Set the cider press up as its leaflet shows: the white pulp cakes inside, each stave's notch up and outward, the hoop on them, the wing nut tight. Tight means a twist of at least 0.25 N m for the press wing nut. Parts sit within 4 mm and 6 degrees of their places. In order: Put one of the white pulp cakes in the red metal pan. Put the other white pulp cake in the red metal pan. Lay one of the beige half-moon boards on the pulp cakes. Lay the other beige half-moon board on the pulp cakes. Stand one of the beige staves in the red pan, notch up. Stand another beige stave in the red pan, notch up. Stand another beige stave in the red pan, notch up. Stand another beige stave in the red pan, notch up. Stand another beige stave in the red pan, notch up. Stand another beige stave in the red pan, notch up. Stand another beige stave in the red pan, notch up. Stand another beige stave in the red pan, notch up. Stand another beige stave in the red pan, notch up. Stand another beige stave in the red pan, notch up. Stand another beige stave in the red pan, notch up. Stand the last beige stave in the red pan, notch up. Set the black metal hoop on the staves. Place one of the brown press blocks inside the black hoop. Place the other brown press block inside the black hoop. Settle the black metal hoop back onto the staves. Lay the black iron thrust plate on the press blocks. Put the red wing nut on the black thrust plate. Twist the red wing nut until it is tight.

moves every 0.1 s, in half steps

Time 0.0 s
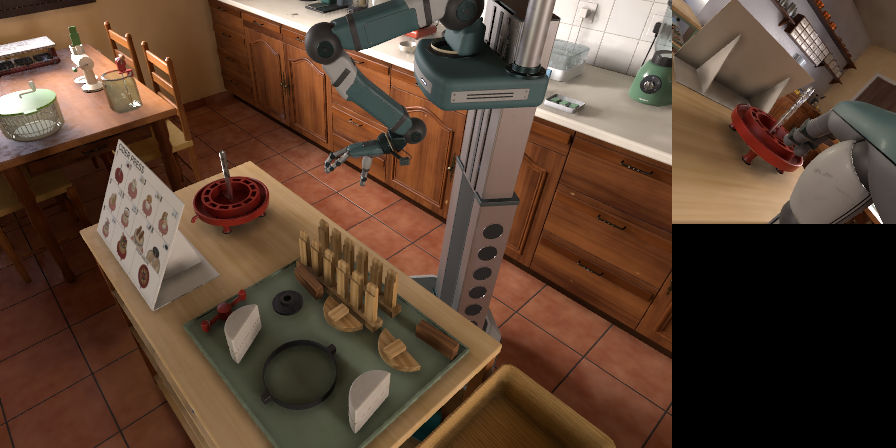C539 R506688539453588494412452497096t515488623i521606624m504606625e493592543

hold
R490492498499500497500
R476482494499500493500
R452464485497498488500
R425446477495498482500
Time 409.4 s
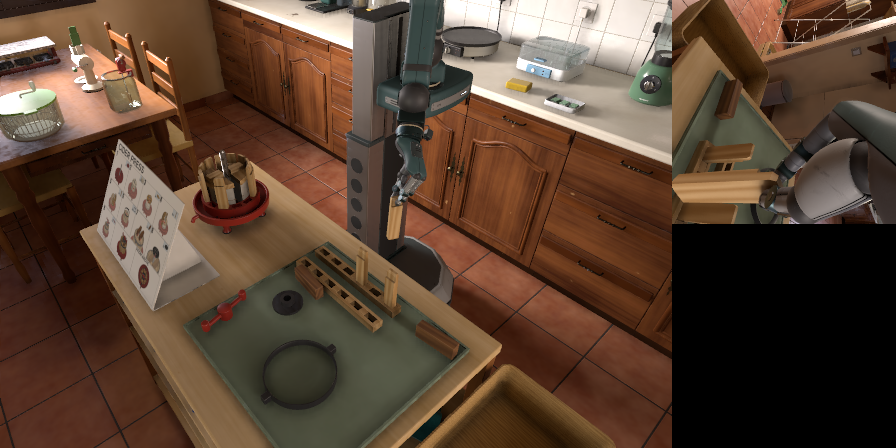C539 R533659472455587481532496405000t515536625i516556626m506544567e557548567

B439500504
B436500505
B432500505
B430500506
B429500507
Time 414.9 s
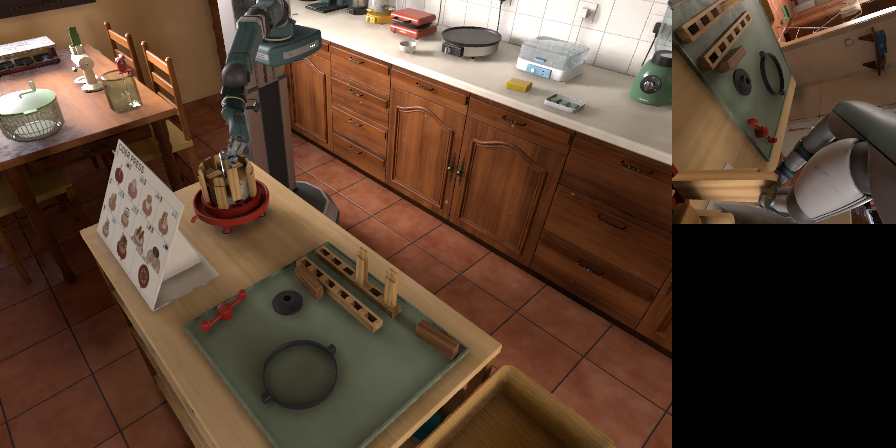C539 R426663523460587472545492411000t515537625i516555626m506545563e436608650

R498506500502500502500
R496512502
R494522504502500502500
R494522506502500500500
R496522508502500500500
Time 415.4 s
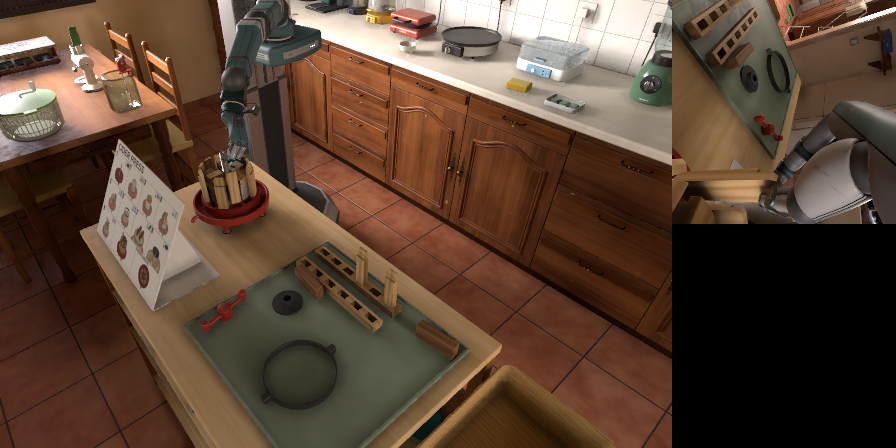C539 R425667524459587473545494411000t515537625i516555626m507545563e436610650

R498516504
hold
hold
hold
hold
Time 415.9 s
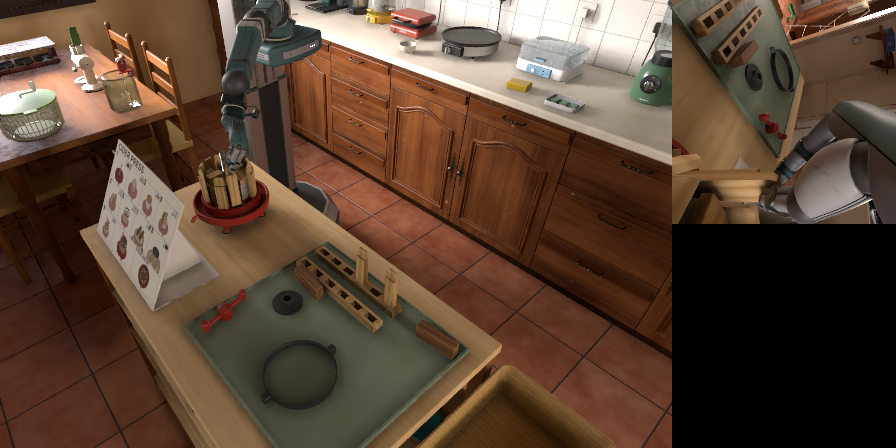C539 R424669525459587474545494411000t515537625i516555626m506545563e436610650

R500508500
R500516500
R500512500
hold
hold
hold
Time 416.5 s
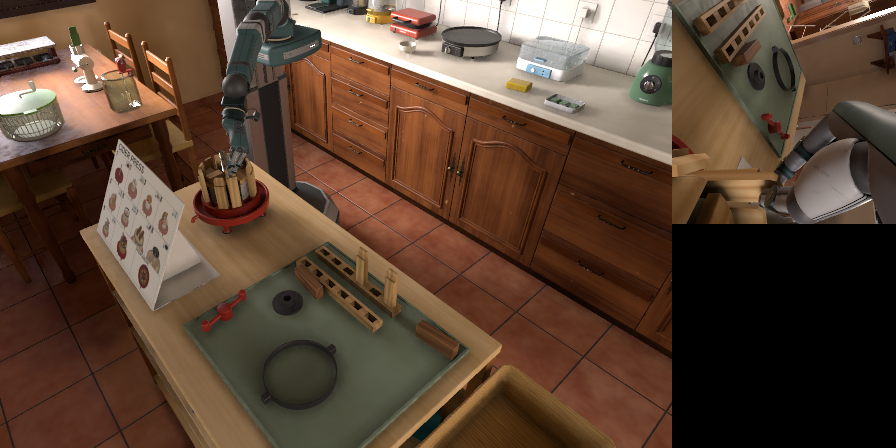C539 R424672525459587474545494411000t515537625i516555626m506545563e436611650

R500506500t502510497i501491497
R500510500t502509497
R500510500t502508497i501492497m500500501
R500510500t501508498
R500510500i501493498
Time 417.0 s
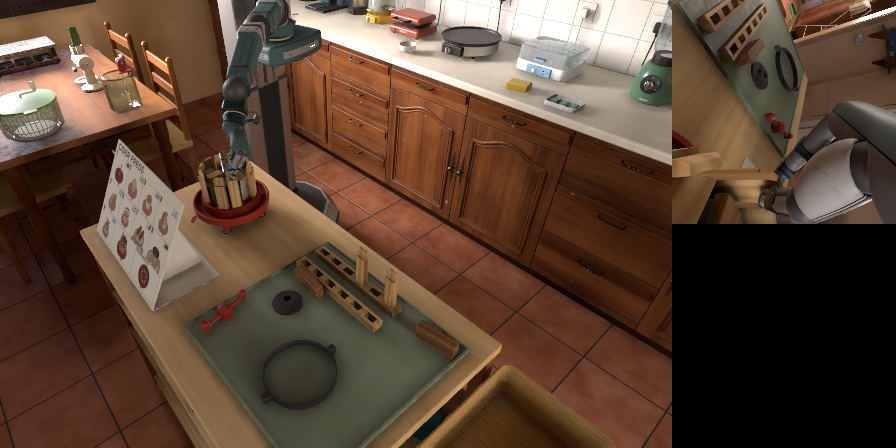C539 R424674525459587474545494411000t515536625i516555626m507545564e436613650

R500510500m500500501
R500510500
R500510500m500500502
R500512500
R500512502t501507498
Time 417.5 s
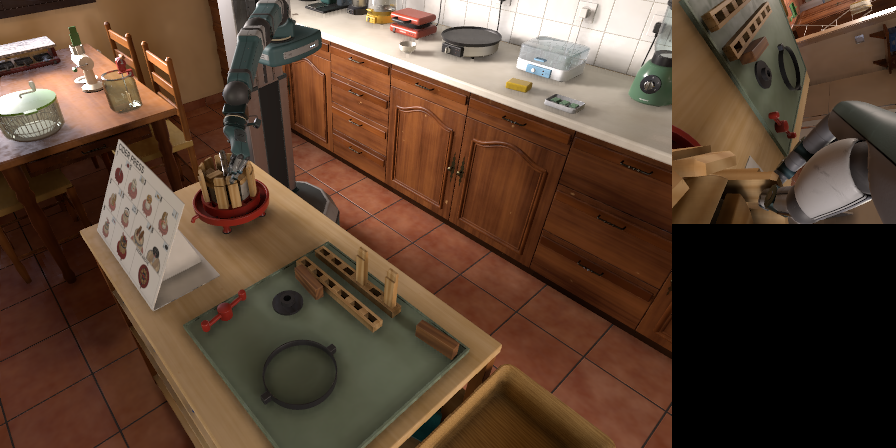C539 R424677525459587474545494411000t515537625i516556626m507545566e436616650

R500508502
R500504500
hold
hold
Ri501493498
Rt501503499i501497499
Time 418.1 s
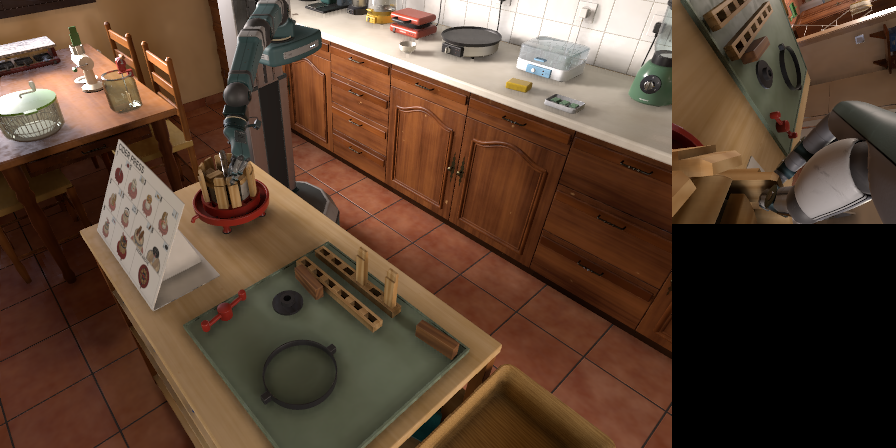C539 R424678525459587473545494411000t515537625i516556626m507545566e436616650

Rt500499500i500501500
Rt500497500i500503500
Rt500496500i499504500
Rt500493499i499507499m500500502
Rt500497499i499505499m500498504
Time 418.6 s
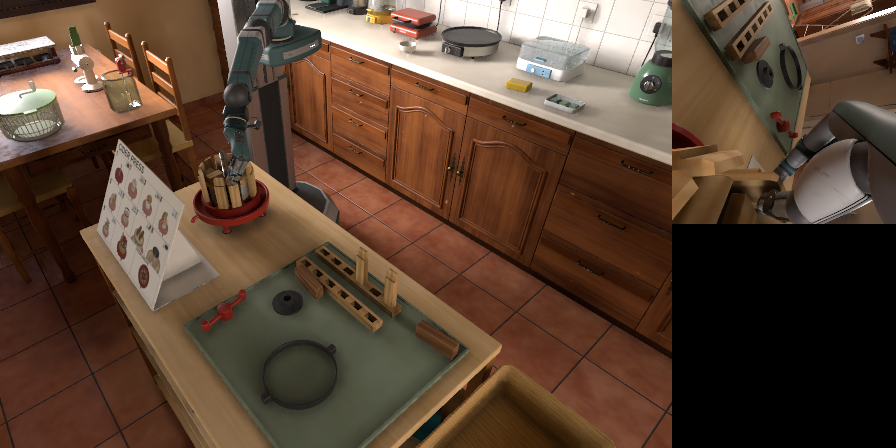C539 R424678525459587474545494411006t515532625i516560626m507545566e436616650

Rm500500503
R500498500i500501500m500500502
R500486500i500499500m500500502
R500472500i500499500m500500502
R500462502m500500502
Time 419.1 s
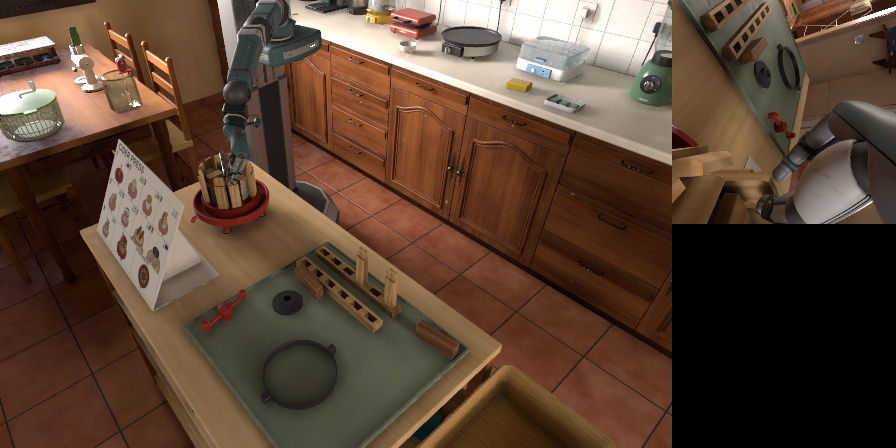C539 R424675525459587474545494411008t515531624i515563625m507544571e436614650

R500460502m500500502
R500470500m499500502
hold
Rt500501500m500500502
hold
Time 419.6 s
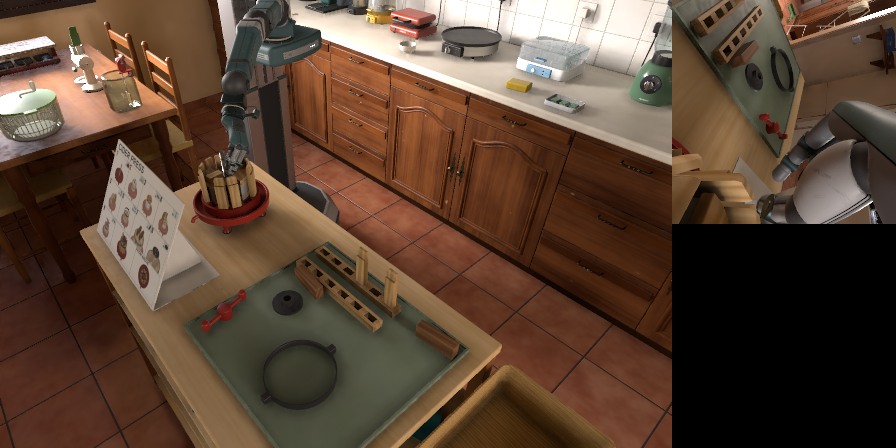C539 R424670525459587474545494411007t515531624i515562625m506544574e436610650

Rm500500501
hold
R496490504502504498500t500504500i500496500
R484464514506512490500
R473440529510522482500t500504500i501495500
R459430543513534472500t500503500i501495500
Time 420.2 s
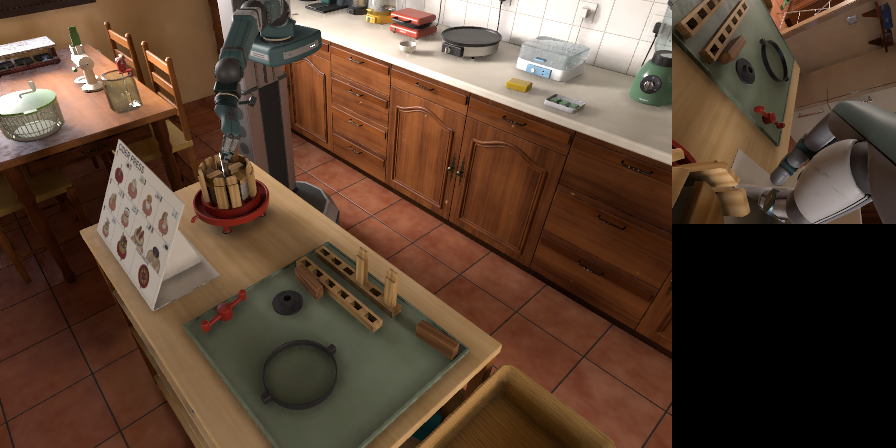C539 R420661530466592483534495406000t515535624i516558625m506544574e434603651

R449446551515546464500t500503500i501495500
R450498555513552462500t500503500i500495500
R451554553509552462500t500504500i500495500
R461590547505546468500
R469600537503538476500t500504500
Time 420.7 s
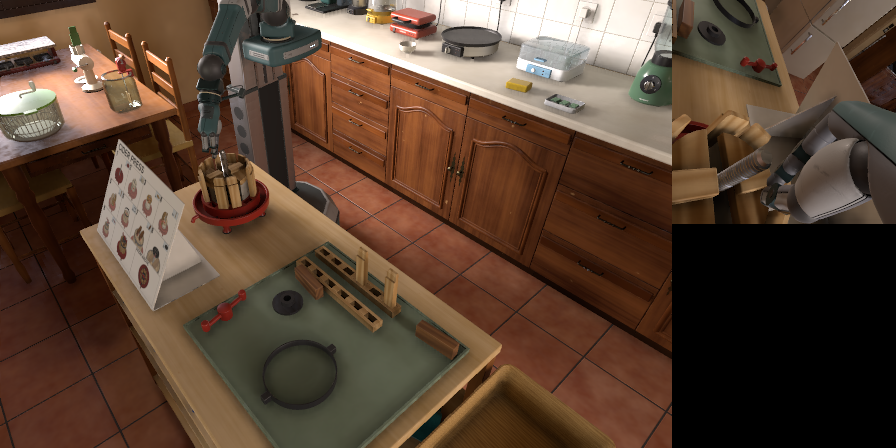C539 R410670544495600500488499401000t515539624i516552626m506544574e428590656

R481582523502522486500t500501500i500498499
R490554508500510494500t500504499i501494498m500500498
R500524500m500500497
R504508496m500500497
R506500494500498500500m500500497
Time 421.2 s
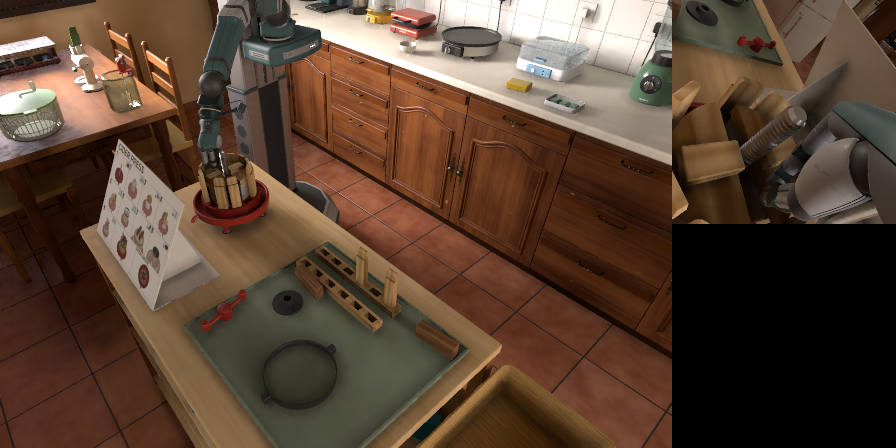C539 R409681545500600500480500402000t515540625i517551625m506544571e426595655

R504498496m500500497
R500494500
R498486504
R496468504500500500500m500500499
R498456502
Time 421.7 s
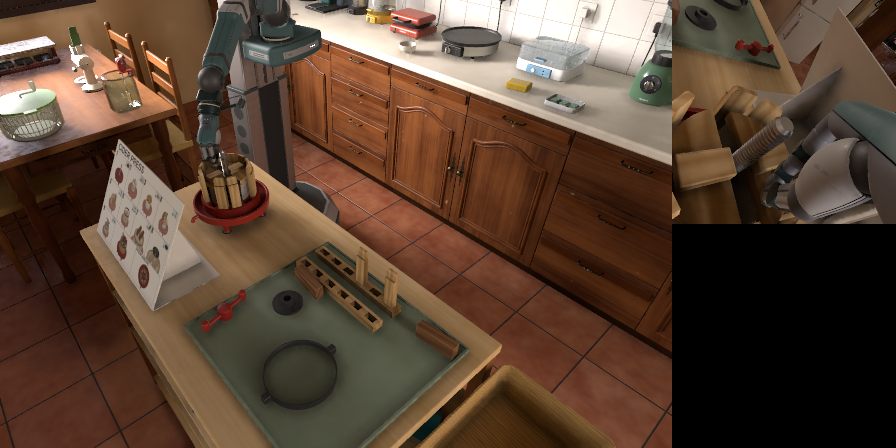C539 R408675545500600500481500402000t515540625i517551625m506544569e426593655

R500460502i501496499
R500470500
R500486500
hold
hold
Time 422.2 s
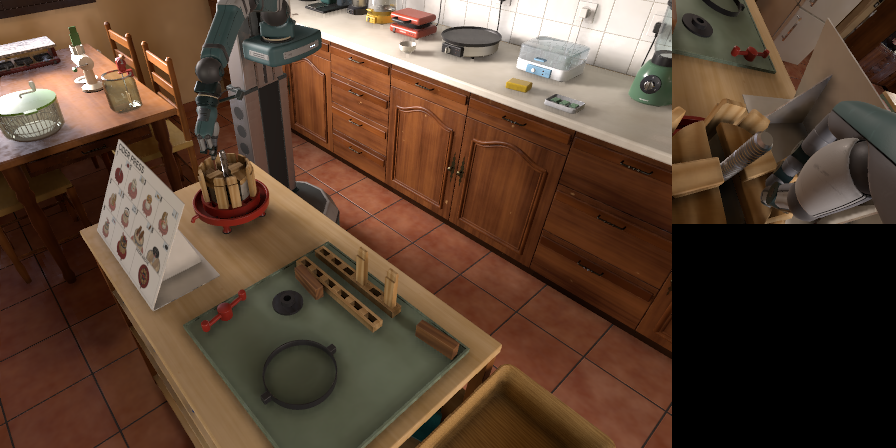C539 R408670545500600500481500402000t515540625i517551626m506544568e426589657

R500480500t500503499i500497499
R504456502t500498499i499503500m500500502
R522438509500496500500t500490499i499513501m500500505
R548436517500494500500t500487500i499512500m500500506
R585452530500488500500i499515500
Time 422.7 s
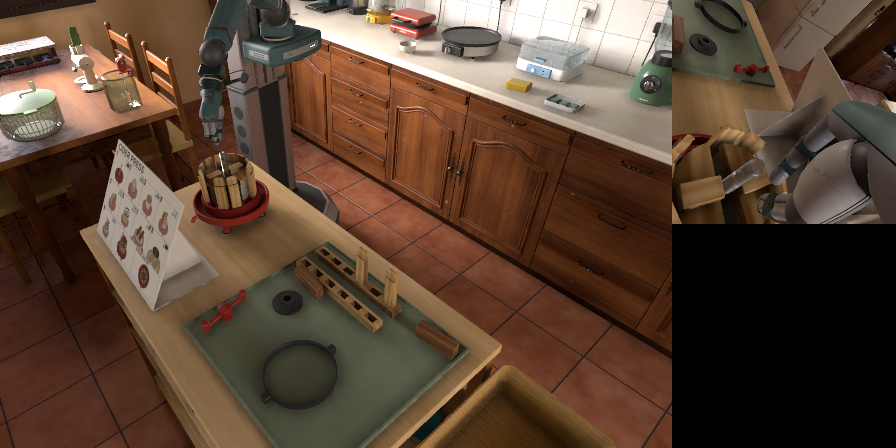C539 R414659547500600500483500401005t515532624i516559626m506544573e429581660

R617474545500482500500i499509499
R632490558502480500500t500498500i499505500
R636498564502480500500
R634500570502480500500
R628500577502480500500
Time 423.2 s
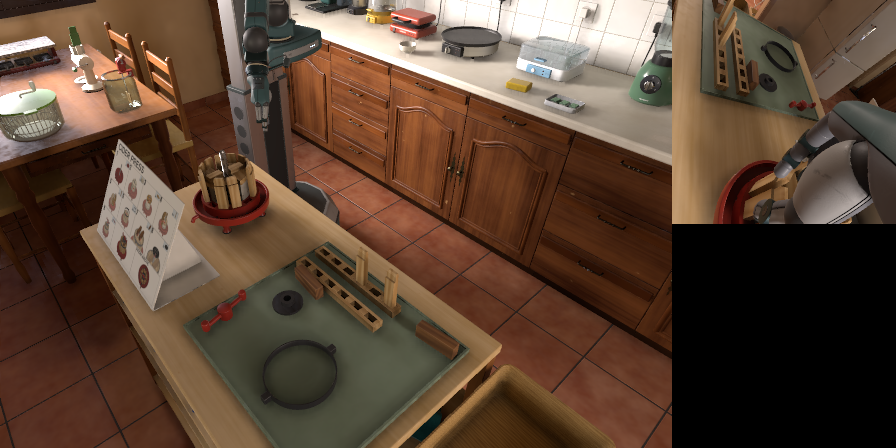C539 R450655565500600500503500400015t515526624i515567626m506544575e442563671

R622500581500480500500
R618500585500478500500
R612500589502478500500
R607500593502480500500t500501500
R599502597502480498500
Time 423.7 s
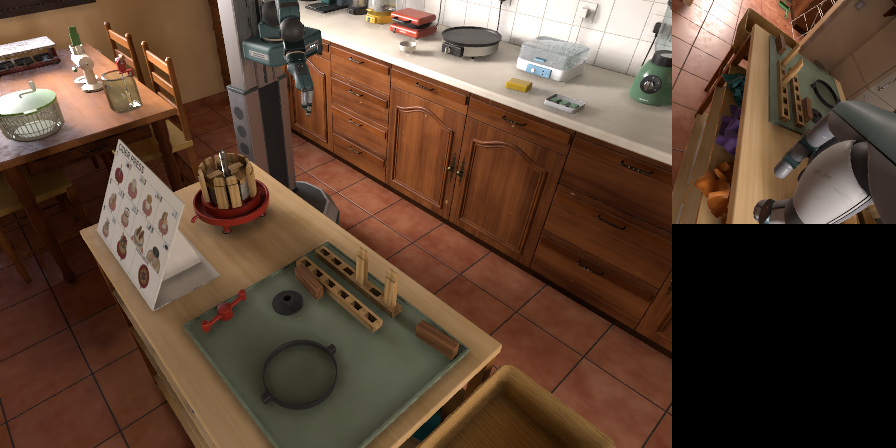C539 R480655589500600499523499403014t515526624i515567626m506544575e452552684

R593502599502480500500
R585500602502478500500
R581500606502478500500
R577504608502478500500
R575512606502478500500
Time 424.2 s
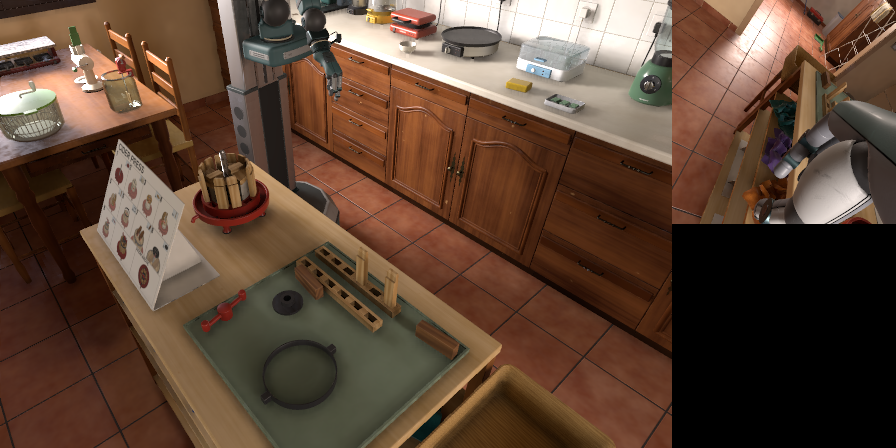C539 R500656617500600499543499410014t515527624i515567626m506544575e457544699

R577526606502476498500
R581538608502474498500
R581548612502472500500
R577552612502472500500
R569552610502472500500
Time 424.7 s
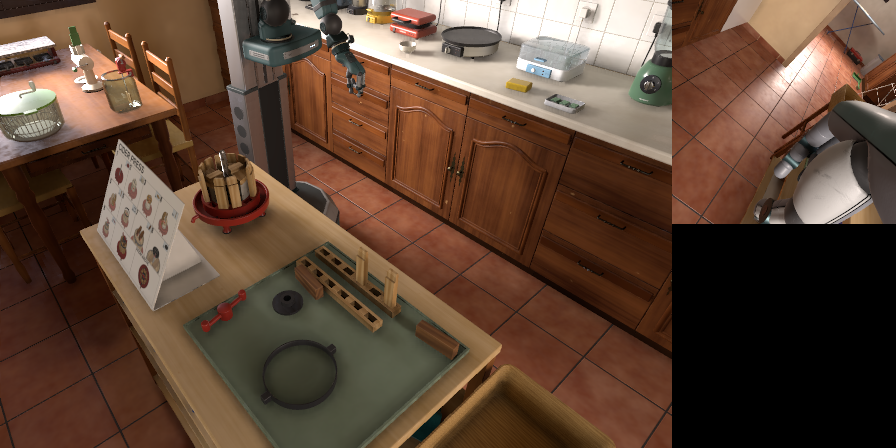C539 R519667646499600500564500423014t515527624i515567626m506544575e465543705

R559548604500474498500
R544536581500480498500
R530524555502488500500
R517514530502494500500
hold
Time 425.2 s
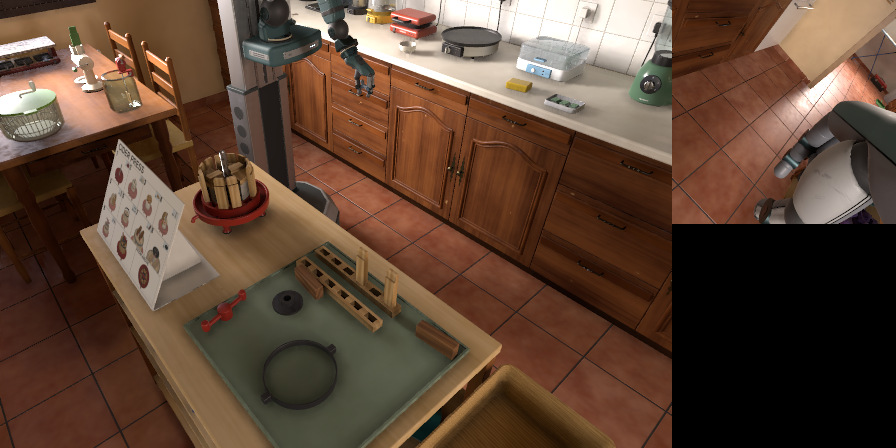C539 R527675661500600500574500433014t515527624i515567626m506544575e472545707

hold
hold
hold
R502500500 B506500503
B515500510
B526500519
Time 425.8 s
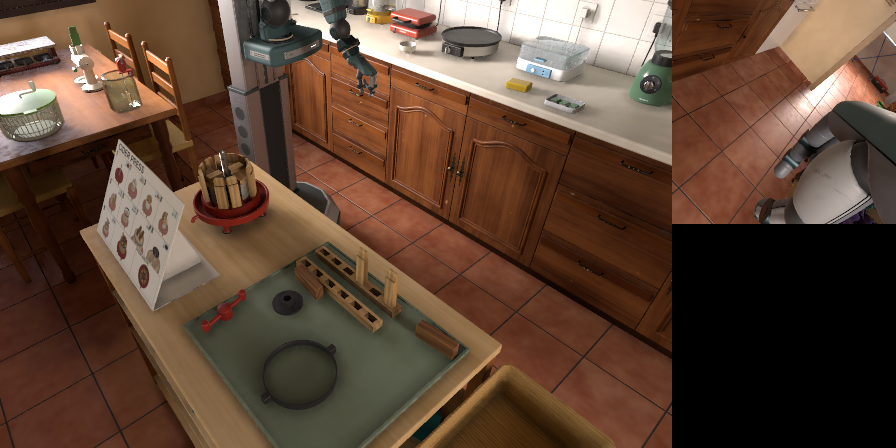C539 R530674661500600500575500433014t515527624i515567626m506544575e475545706

B536501527
R502500500 B546501533
B553502537
B559502541
R502502500 B563503544
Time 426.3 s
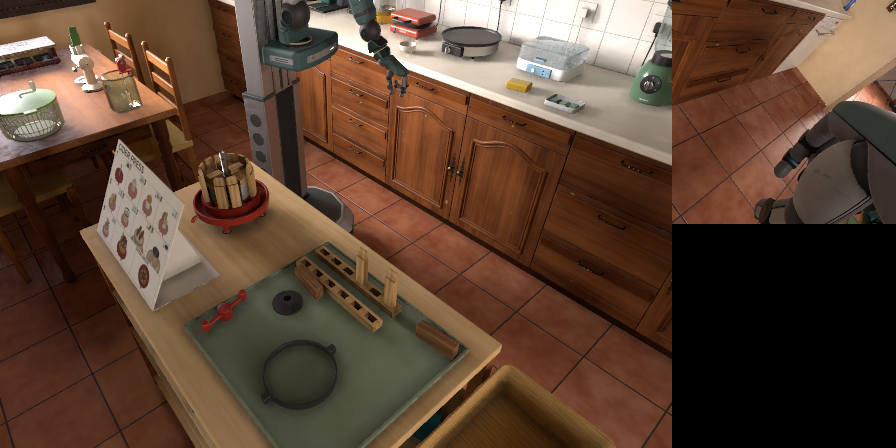C539 R561674659500600500583500444014t515527624i515567626m506544575e500545696

B565503546
B566503545
B565503544
B561502543
B556502538
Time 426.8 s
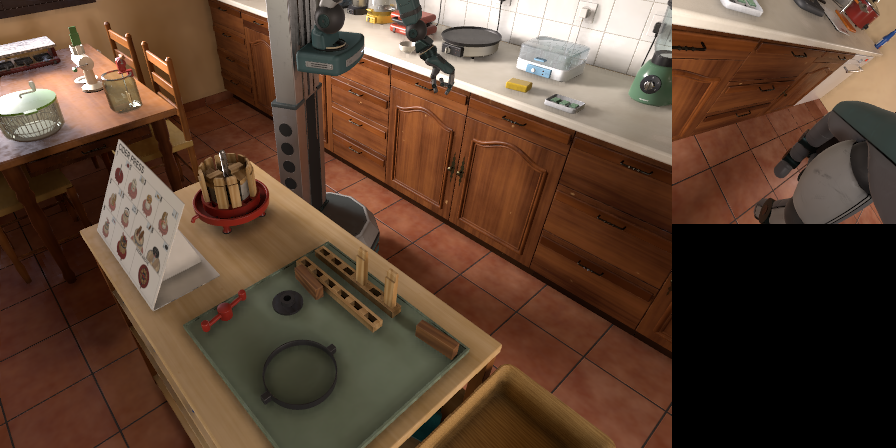C539 R603675663500600500591500459014t515527624i515567626m506544575e536545689

B549502535
B541501529
B531501521
B521501515
B510500507
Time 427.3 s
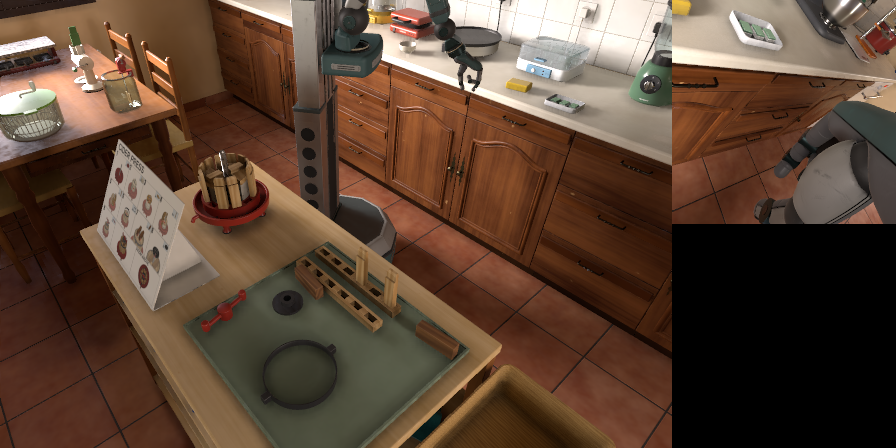C539 R627675668500600500595500468014t515527624i515567626m506544575e558545687

R496498500 B504500499
B505500493
B510500486
B516500479
B521500473
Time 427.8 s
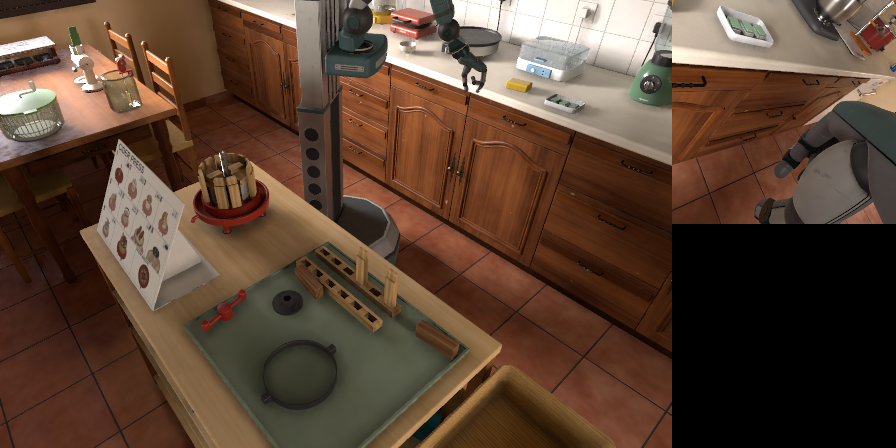C539 R629675664500600500594500466014t515527624i515567626m506544575e562545684

R501500498 B526500467
B530499460
B534499453
B539498449
R500500498 B543498444
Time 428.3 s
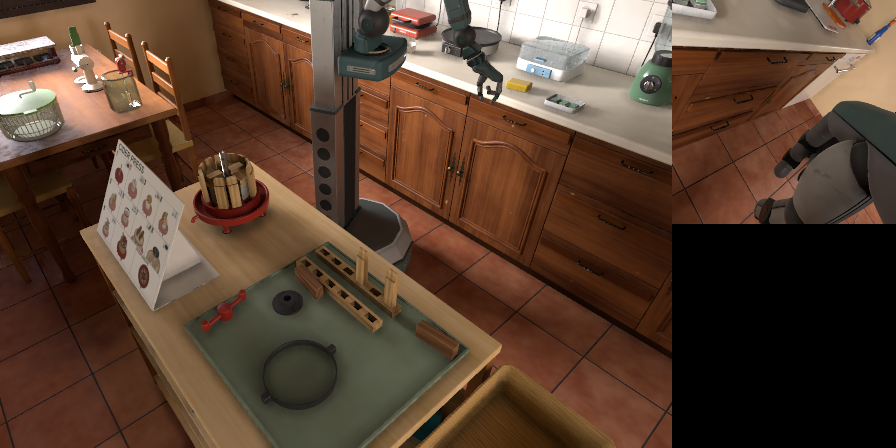C539 R638674638500600500587500451014t515527624i515567626m506544575e574545669

B547498440
B551497435
B554497430
B556496427
R498500498 B558496423
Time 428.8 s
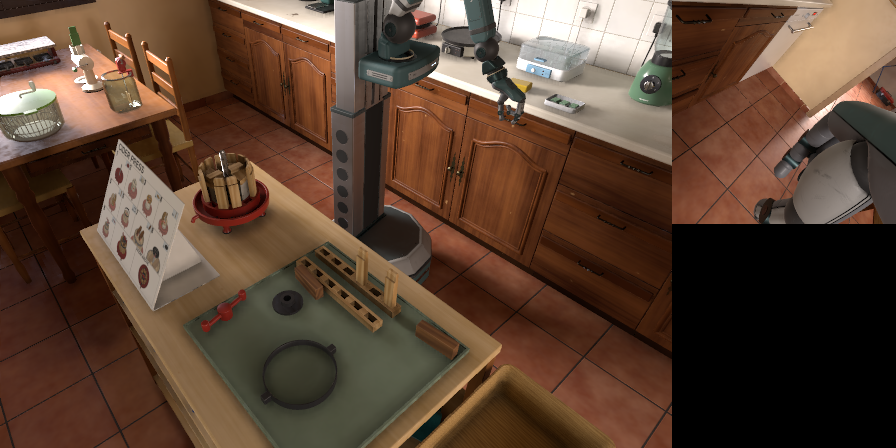C539 R643675595500600500572500430014t515527624i515567626m506544575e589545642

B561495422
B563495420
B564495419
B565495418
B566494417
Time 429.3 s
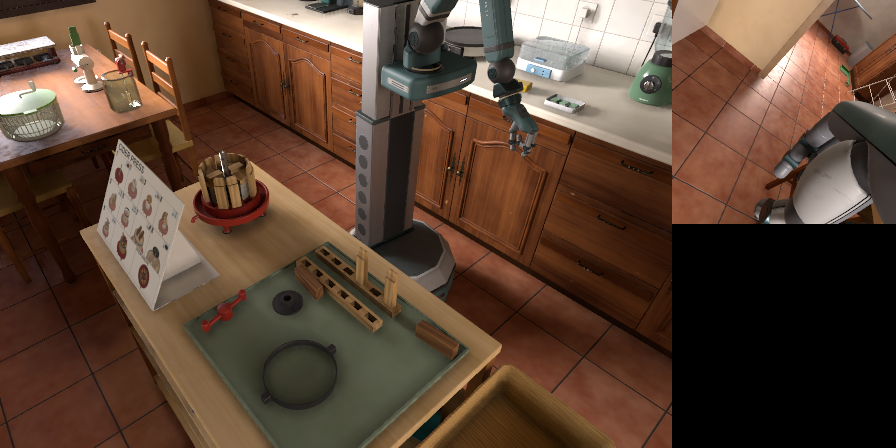C539 R634675544500600500547500412014t515527624i515567626m506544575e597545605

B566494416
B565494418
B565494420
B564495421
B563495423
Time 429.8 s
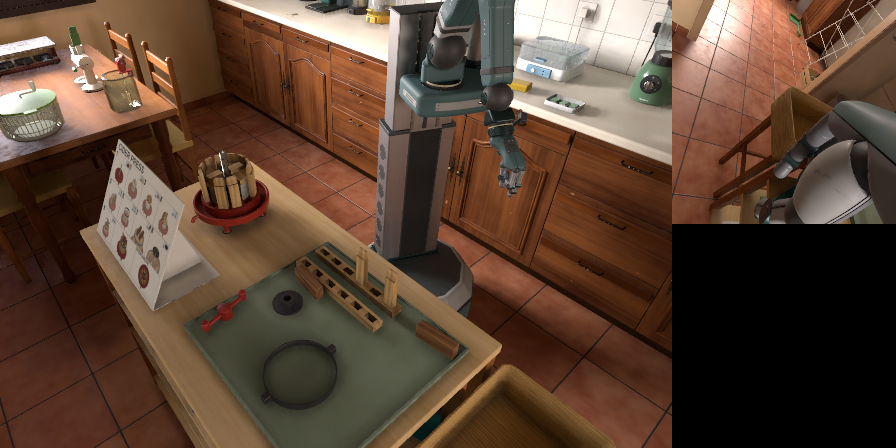C539 R609675496500600500517500401014t515527624i515567626m506544575e593545566

B561495424
B559495426
B556495430
B553496434
B549496439
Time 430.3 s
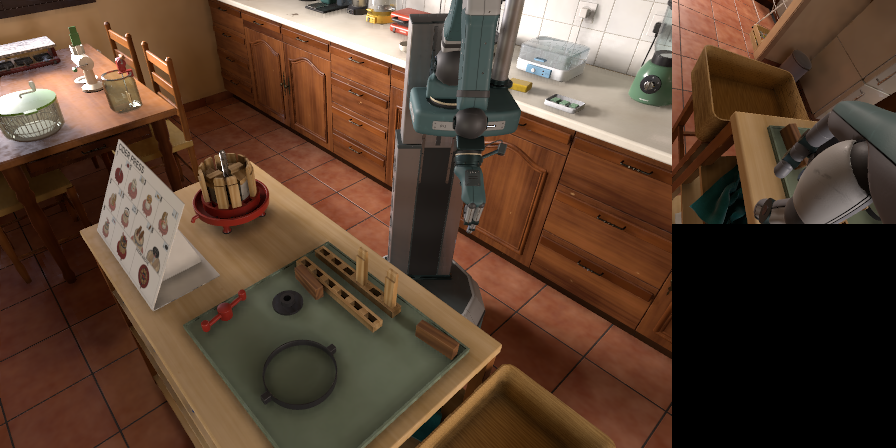C539 R575675462500600500488500401014t515527624i515567626m506544575e580545533

B546496442
B543497447
R500500500 B539497454
B534498459
B529498467
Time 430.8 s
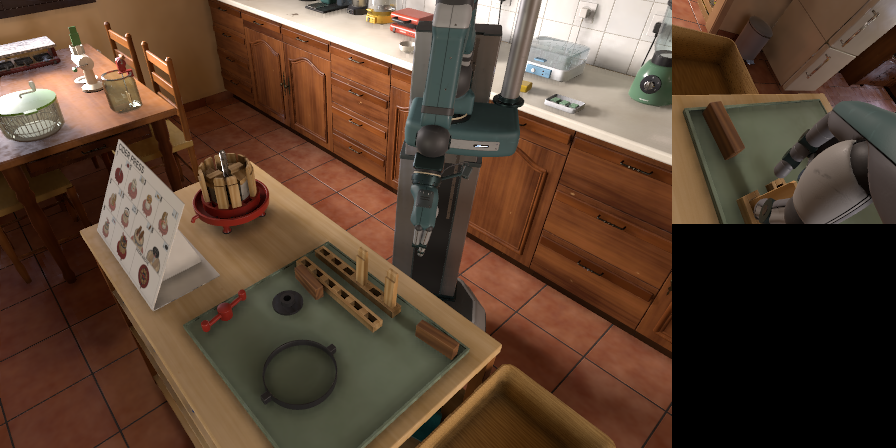C539 R545675444500600500468500405014t515527624i515567626m506544575e564545513

R501498503 B525498472
B521499478
B515499486
R502500501 B510499490
B505499494
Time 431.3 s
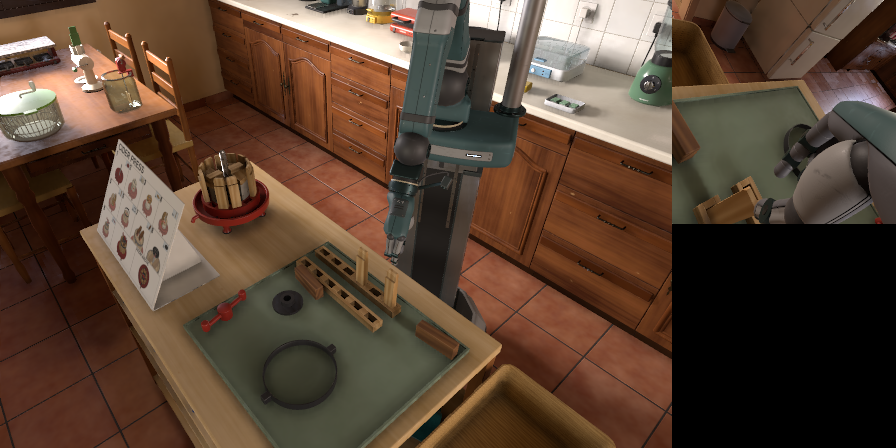C539 R532675438500600500460500408014t515527624i515567626m506544575e557545505

hold
hold
hold
hold
hold
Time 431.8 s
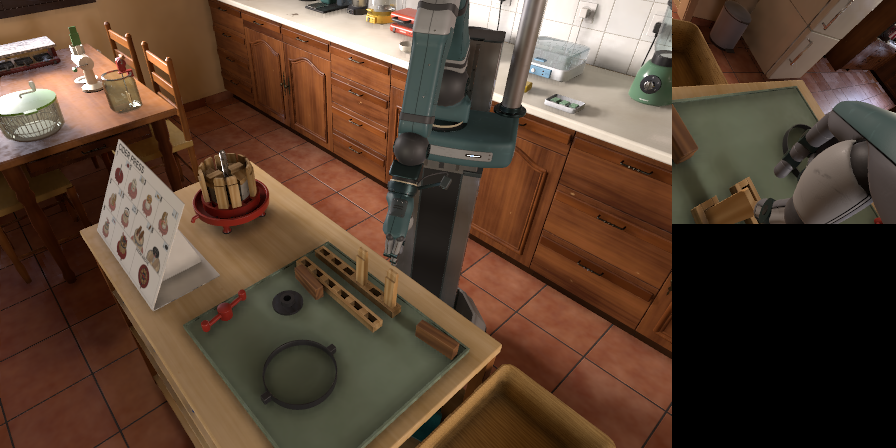C539 R532675438500600500460500408014t515527624i515567626m506544575e557545505

hold
hold
hold
R501500498510490503500 B500500500
R501502496523476507500
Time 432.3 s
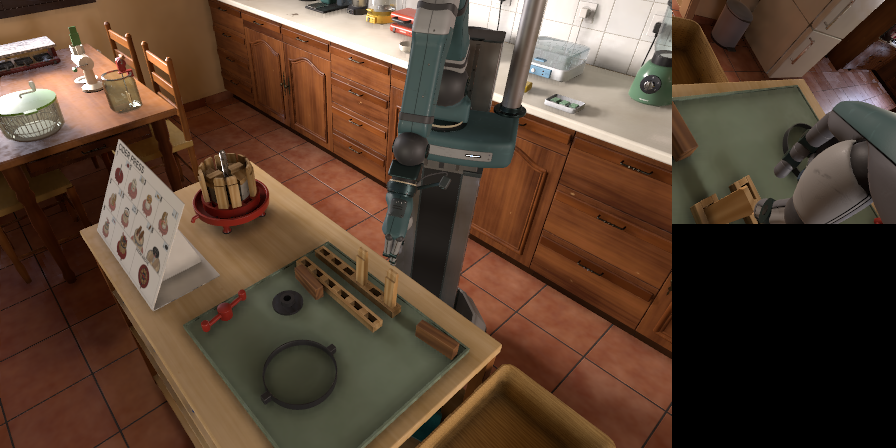C539 R531675438499600503463502407014t515527624i515567626m506544575e556545505

R502506492539456510500
R503508490551438512500
R503508490556426509500
R502508492558418503500
R504508495558414497500
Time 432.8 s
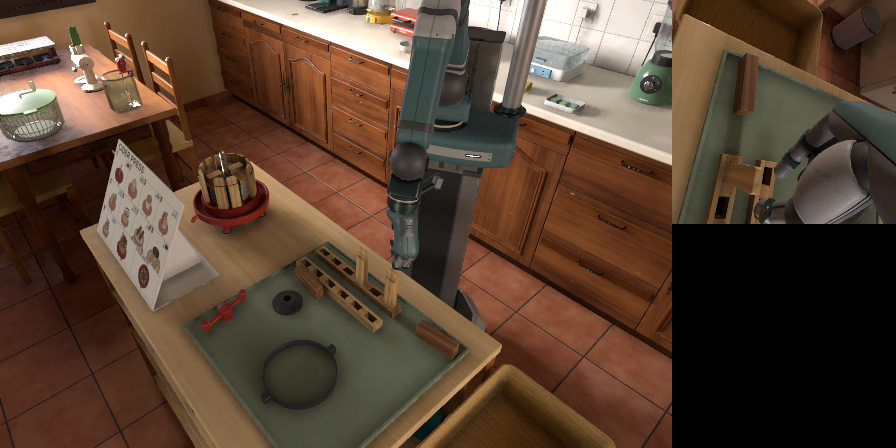C539 R531676437477589540518544412014t515527624i515567626m506544575e555551496

R504510495554414489500
R503510497552414482500
R503508499550414474500
R500508500546418466500
R498508499544420459500
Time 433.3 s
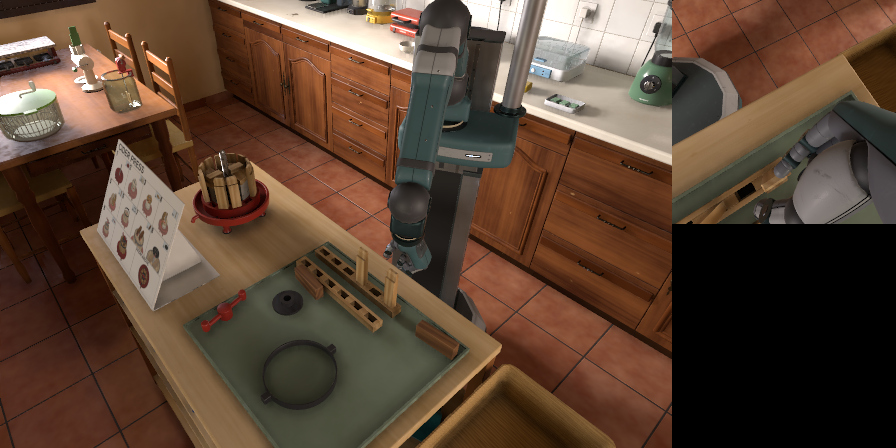C539 R531678437453574549577561481014t515527624i515567626m506544575e552567479

R498508499542424452500
R498506499540430445500
R498506499537438442500
R498506499530448442500
R500506500522462455500
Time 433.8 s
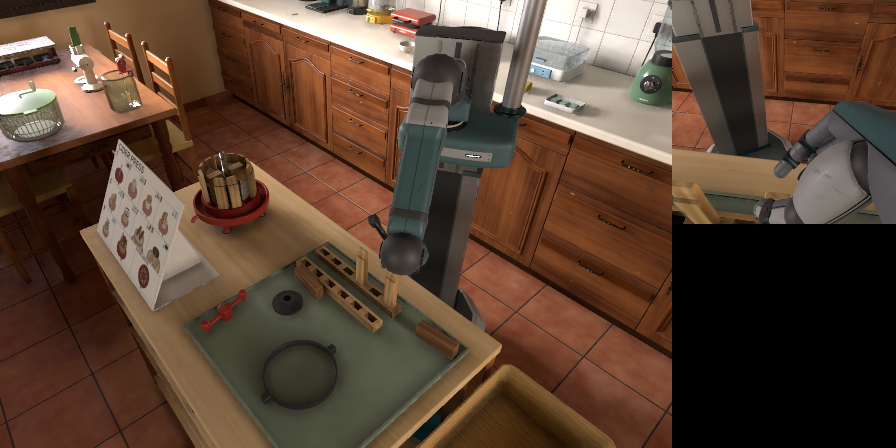C539 R530680437462580547586512550014t515527624i515567626m506544575e549589467

R501504498516478469500
R502502501509490484500
R502502501
hold
hold
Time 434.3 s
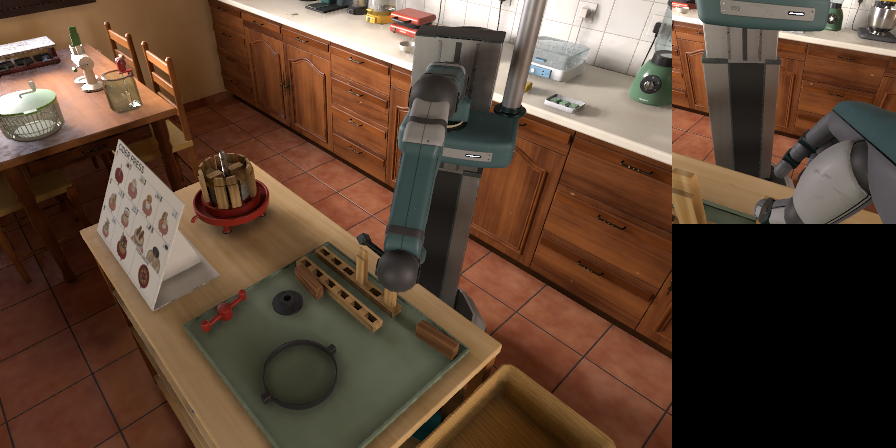C539 R530680437469581549581495559014t515527624i515567626m506544575e548595465

R503516499
R504530499500498500500
R504538501
R502536501
R500522500
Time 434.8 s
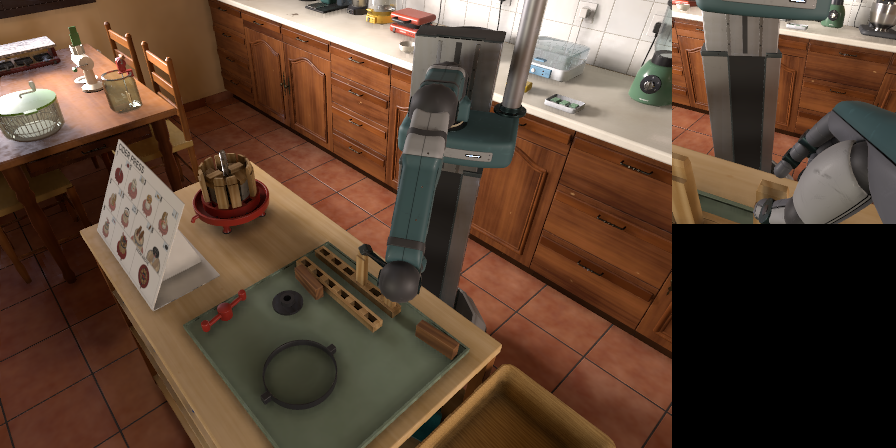C539 R531688437469581549580495559014t515527624i515567626m506544575e548600463

hold
hold
R499500502t500505500i500494500
hold
Ri500494500
Rt500504500i501494500
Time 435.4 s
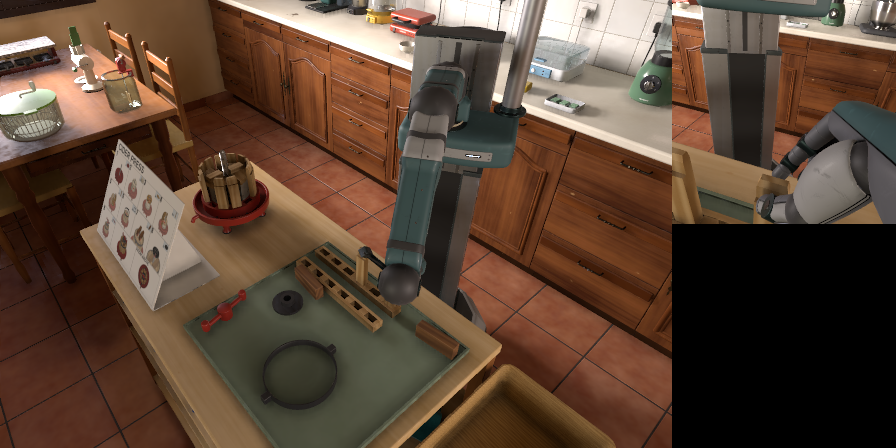C539 R531689437469581549580495559006t515531624i515562626m506544575e548601463

Rt500504500i501494500
Rt500504500i501494500
Rt500504500i501494500
Rt500501500i500496500
Rt500504498i501494497m500500498
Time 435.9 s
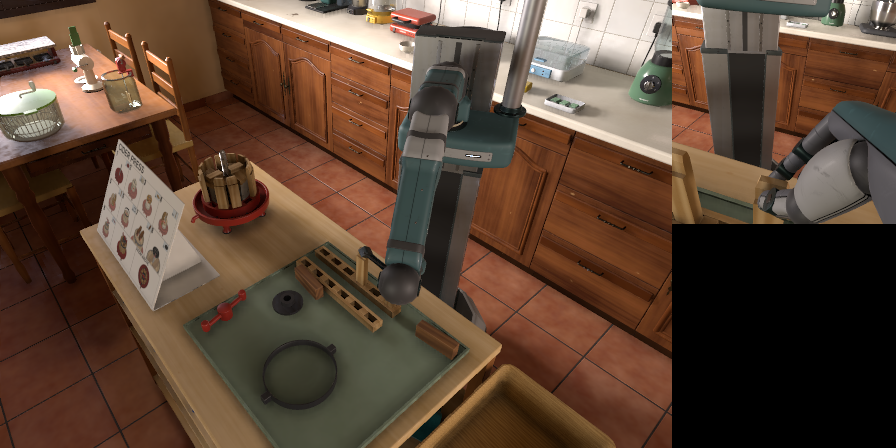C539 R531689437469581549580495559000t515535625i516556627m506544575e548601463

Rt500505498i501493497m500500497
Rt500509498i501492498m500500497
Ri501493498m500500497
Rt501507499m500500497
Ri501492497m500500497
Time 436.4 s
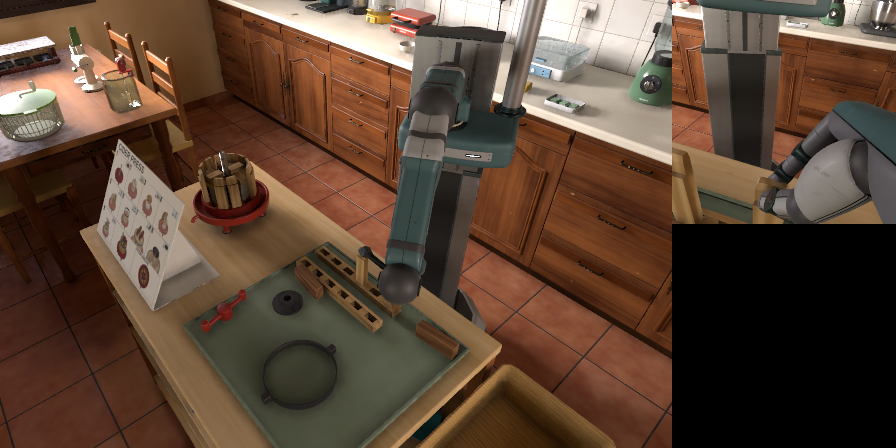C539 R531689437469581549580495559000t515534625i516553626m506544570e548601463

hold
R500500500i501496498m500500497
R500490500
R498478499499502502500
R491462503498506506500
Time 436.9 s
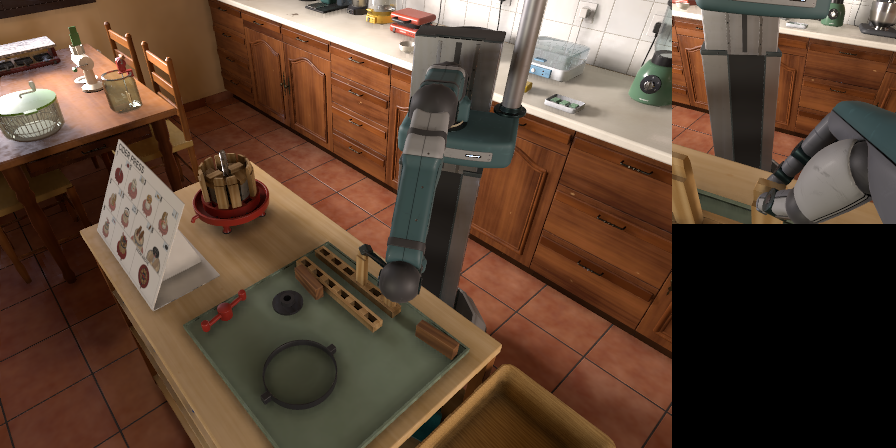C539 R531686436468581549581496559000t515533625i517552626m506544566e548599463

R479452506496514513500
R459460512491532529500
R438472518487548542500
R421480524485564550500
R412484527483574553500
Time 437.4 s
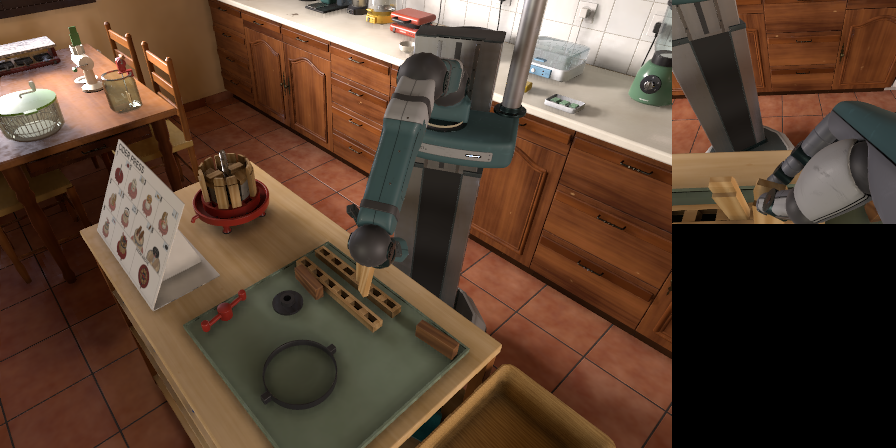C539 R517677440463576554593527526000t515533625i517552626m506544566e541585471

R410486533483580553500
R411486537485584550500
R411486544485588548500
R410486547484590545500
R413486551483592543500
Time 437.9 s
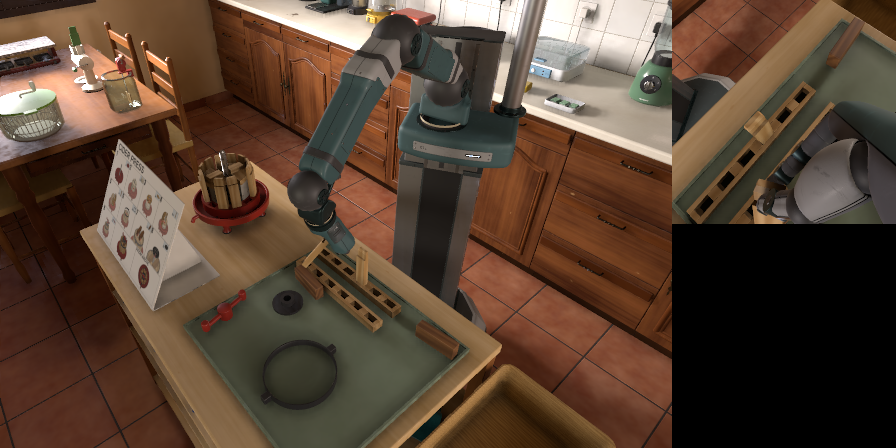C539 R493673452480570569560564452000t515533625i517552626m506544566e529572487

R416484556481594540500t502510497i500497499
R418484562481594536500
R418484569479596533500
R423484572475596532500
R426482577473596532500
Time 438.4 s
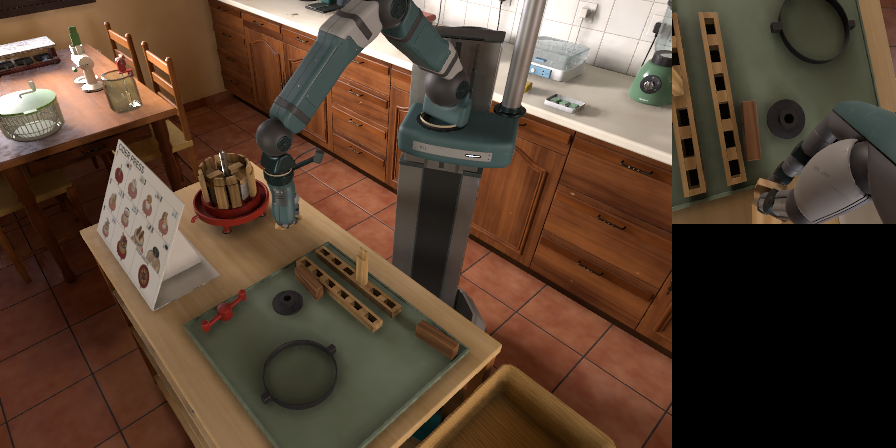C539 R471670469515582555474557422000t515533625i516552626m506544566e525559507

R430482585470596528500
R432484590468596528500
R437484596466594527500
R441484601463592526500
R448486605460590527500
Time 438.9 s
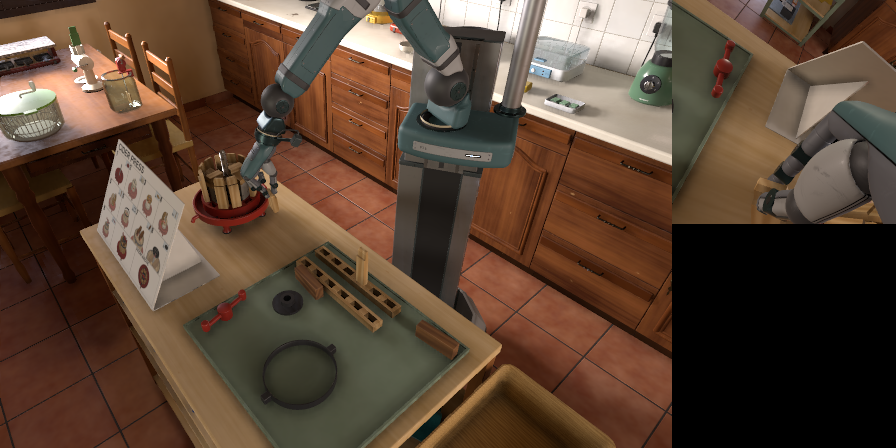C539 R455666489524596512412526461000t515533625i516552626m506544566e528549525

R454488607458588529500
R459490611455584530500
R463490612453580529500
R467494607455572530500
R469500599460560527500
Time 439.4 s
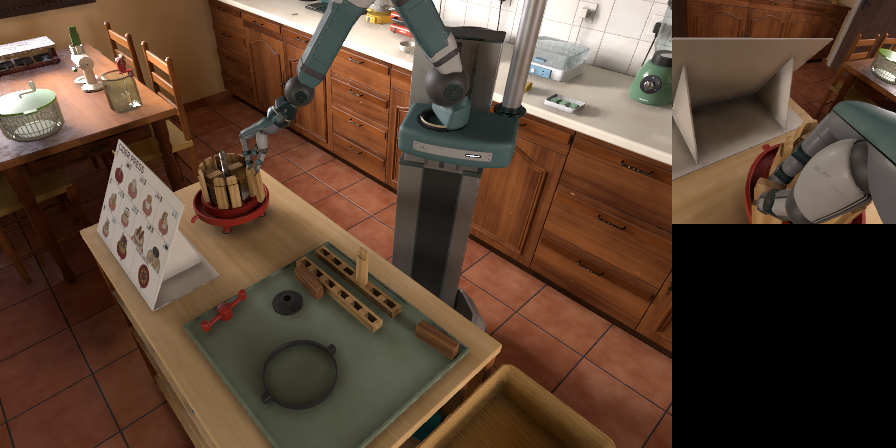C539 R441662518482590460408499539000t515533625i516553626m506544566e530546537

R467510578473542519500
R466520556486524512500
R470526535496512505500
R479530521
R488524511
